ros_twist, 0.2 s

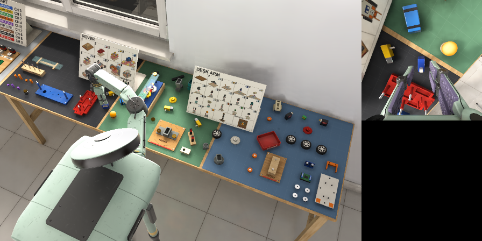R 678 479 83, 0 0 -100, -86 -52 0, 36. Base. Camera -279 -523 1669, 51 26 -82, 41 -91 -3

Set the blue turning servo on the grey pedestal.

twist: {linear: {x: 0.000, y: 0.007, z: -0.078}, angular: {x: 0.00, y: 0.00, z: 0.00}}
gripper: {position: 0.036}
cmd_vel: {linear: {x: 0.000, y: 0.000}, angular: {z: 0.00}}
